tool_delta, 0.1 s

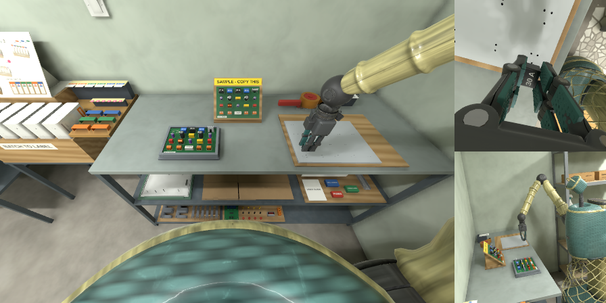R 325 468 436, 1 100 0, -1 0 -100, 21. Base. Camera 554, 0 76 65, 100 0 0

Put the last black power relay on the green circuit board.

R470492481500500500479 B500500500
